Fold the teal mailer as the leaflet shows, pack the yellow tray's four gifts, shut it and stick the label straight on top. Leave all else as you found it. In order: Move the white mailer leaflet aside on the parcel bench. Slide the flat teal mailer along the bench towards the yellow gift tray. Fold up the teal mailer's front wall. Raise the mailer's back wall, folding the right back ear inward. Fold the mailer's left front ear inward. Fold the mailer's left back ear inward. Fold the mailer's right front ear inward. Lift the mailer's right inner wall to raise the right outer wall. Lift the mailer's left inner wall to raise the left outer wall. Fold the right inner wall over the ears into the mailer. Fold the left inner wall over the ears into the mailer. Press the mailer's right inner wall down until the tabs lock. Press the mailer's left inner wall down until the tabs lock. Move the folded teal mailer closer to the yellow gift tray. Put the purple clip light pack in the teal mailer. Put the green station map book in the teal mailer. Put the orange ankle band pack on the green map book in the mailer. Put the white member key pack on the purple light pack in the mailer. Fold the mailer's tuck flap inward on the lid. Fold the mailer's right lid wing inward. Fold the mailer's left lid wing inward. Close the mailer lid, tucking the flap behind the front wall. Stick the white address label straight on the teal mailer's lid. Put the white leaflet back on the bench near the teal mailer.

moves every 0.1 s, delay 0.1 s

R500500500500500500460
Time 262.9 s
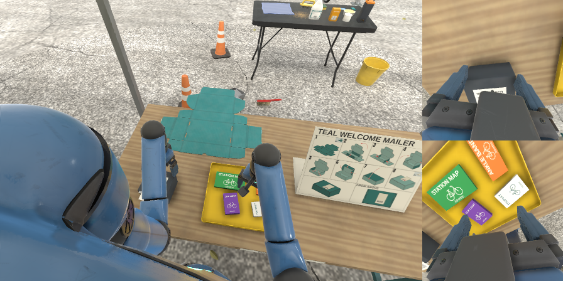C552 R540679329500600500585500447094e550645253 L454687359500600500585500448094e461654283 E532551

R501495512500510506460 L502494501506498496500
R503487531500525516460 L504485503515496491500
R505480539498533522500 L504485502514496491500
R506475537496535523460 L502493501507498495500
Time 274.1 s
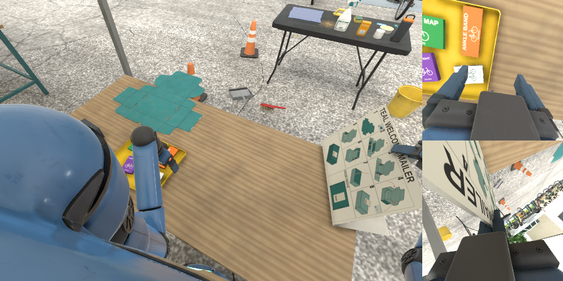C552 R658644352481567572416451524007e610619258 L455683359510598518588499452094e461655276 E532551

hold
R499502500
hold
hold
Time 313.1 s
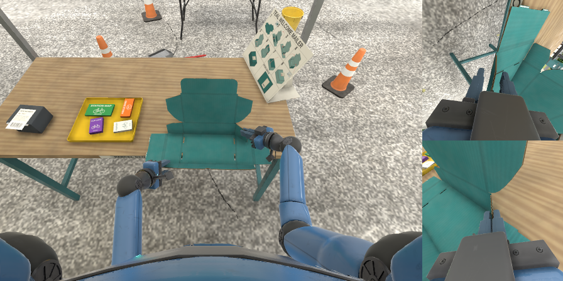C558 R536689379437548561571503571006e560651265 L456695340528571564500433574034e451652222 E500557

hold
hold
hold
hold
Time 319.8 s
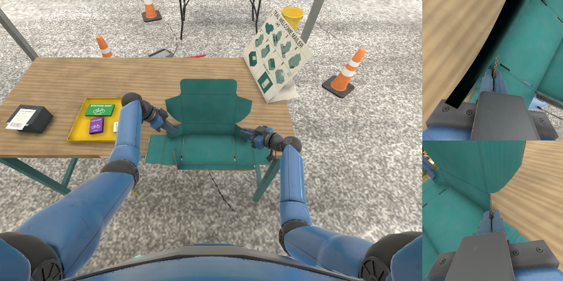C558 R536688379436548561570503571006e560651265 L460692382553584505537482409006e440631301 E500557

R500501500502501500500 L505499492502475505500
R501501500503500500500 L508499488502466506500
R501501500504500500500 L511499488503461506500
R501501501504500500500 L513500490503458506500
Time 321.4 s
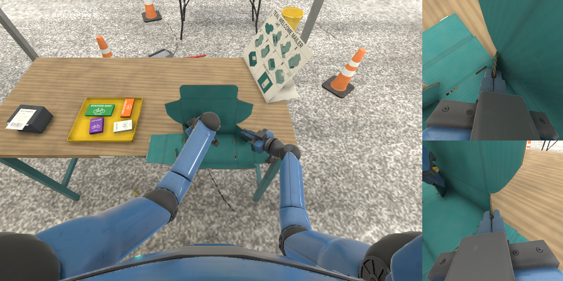C558 R537689379436537568570491571006e560651262 L477692379457583536566502575006e469640286 E500557

R499502502501500500510 L503501502500491500500
R498502502500500500509 L500501498499505499500
L497501495499519499500
R498502501 L494501492499530499500
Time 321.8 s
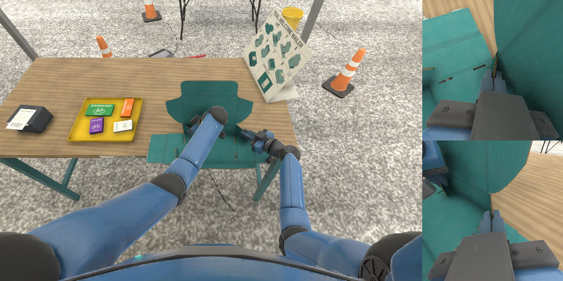C558 R537689379437536568570490570006e560652262 L478692381452582530554501584006e472635291 E500557

L489501490500538500500
R499499500495499496500 L486502491500542500500
R499501500487498491500 L484502493500543500500
R500503501482499487500 L484502497500542499500
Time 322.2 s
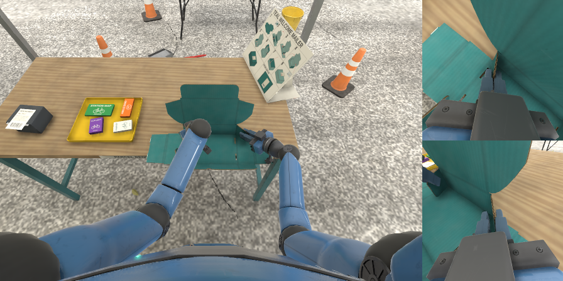C558 R536690379437540567570491571016e560651262 L474691377475583550590500544006e460647273 E500557

R501504502481499486500 L485503500500541499500
R501503501481499486485 L486503501501538500500
R502503501480499485500 L487502502501534500500
R502502500481500486500 L490502503500527500500
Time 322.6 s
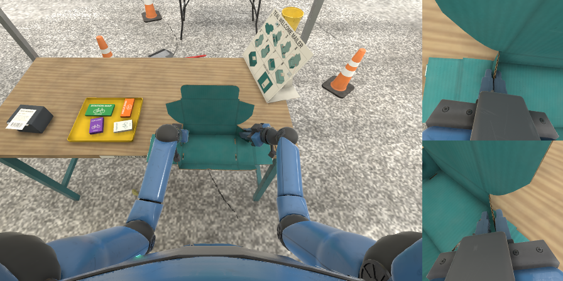C558 R537691379447568550567497574016e559649270 L468692376509583555599499484006e452651265 E500557

R501501500489500492500 L494502502500515500500
L498502500
R501501499
hold
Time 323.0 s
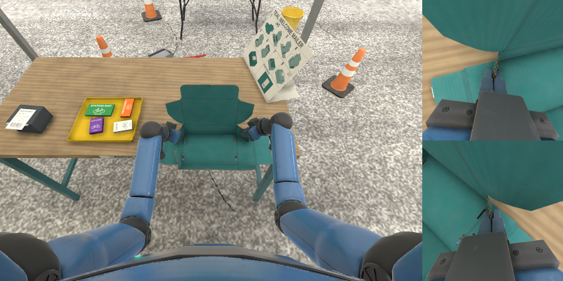C558 R537692379456582537567502575006e558647277 L466691377524582551591499459006e449650267 E500557

hold
hold
R498499495498514499500
R494499489496527498500
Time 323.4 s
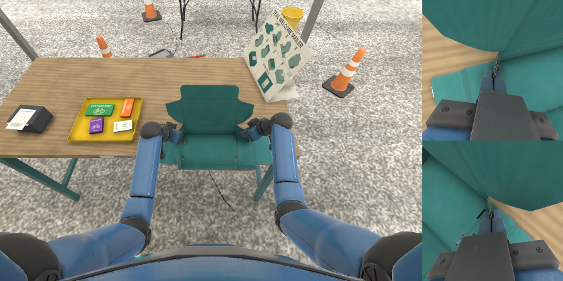C558 R537692379456582537566502575006e558647277 L465691377524582552591499459006e449650267 E500557

R490500488497535498500 L498503500
R488500493499538498500 L498503500501499500500
R488500497500533499500
R489500500500528500500 L499503501
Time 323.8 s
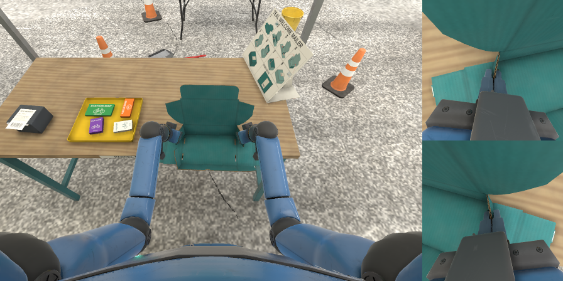C558 R533691375481584551594501533007e553651267 L465691377523582552592500460006e449650267 E500557

R490501501500525500500 L499503501500500500500
R490501501500525499500
R488501503500531499500 L499503501
R485501505500538499500 L499503502501499500500
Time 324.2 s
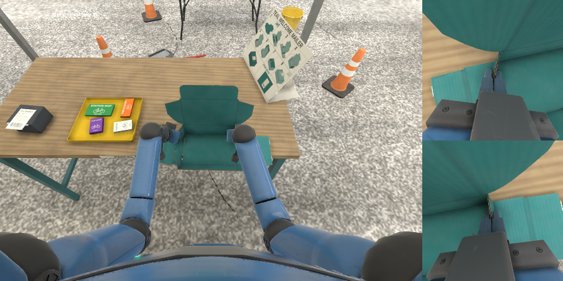C558 R529691375505584555600500492006e549650267 L465691377523582553592500460006e449650266 E500557

R484501508500541499500
R485501510500542500500 L500503502501500500500
R488500511500539500500
R491500510500533500500
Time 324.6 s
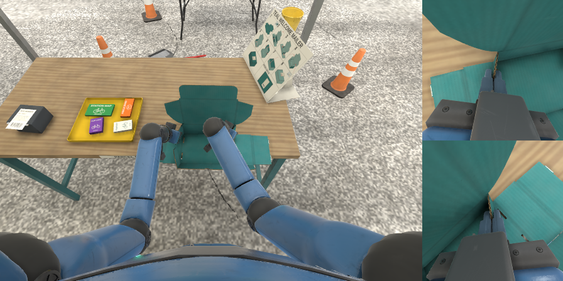C558 R523692378537583542576499436006e537643282 L465691377523581554592501461006e449650266 E500557

R494500507500522500500
hold
R501500498499493501500 L500504500500500500500
R504500493499478502500
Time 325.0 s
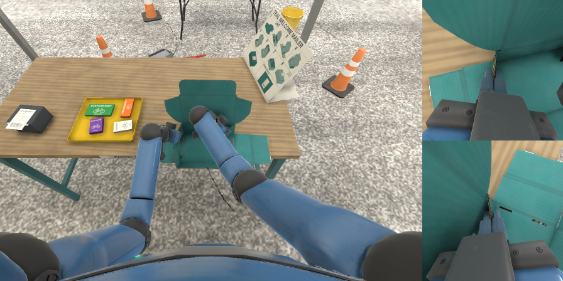C558 R520692381550582529551499414006e528632294 L465691377523581555592501461006e449650266 E500557

R509501491499465501500
R513501490499457501500
R514500492500459501500
R512500496501468500500
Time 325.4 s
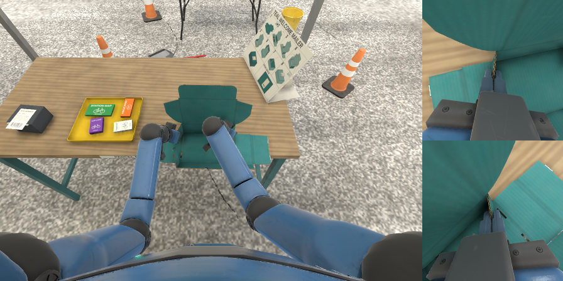C558 R524692377529583547586499449006e540645277 L465692378523580555592501461006e449650266 E500557

R510500499501475500500
R508500500500476500520
R510500500500474500500
R512501501500471501500
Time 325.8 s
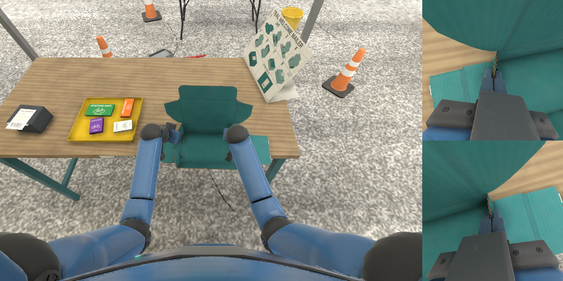C558 R528691376505583556600500491006e549650267 L465692378523580555592501461006e449650266 E500557

R509500501500477501500
R504500500500489500500
hold
hold
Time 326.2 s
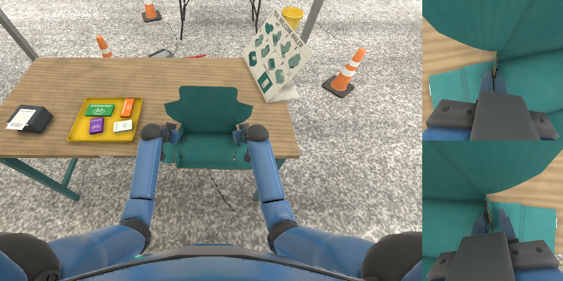C558 R532691376486583555597501523026e552651265 L465692377522581555592501461006e449650266 E500557

hold
L500502500
hold
hold
R503482487500501501500
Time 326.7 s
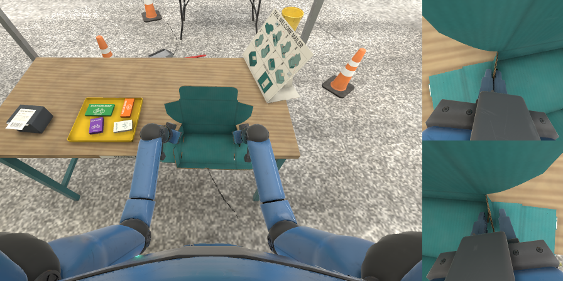C558 R532692376486583555597501523026e552651265 L465692377523581555592501461006e449650266 E500557

R506464473499503502508 L500501500
R508467468499509507500
R508479469498515512500
R508491470497520517500
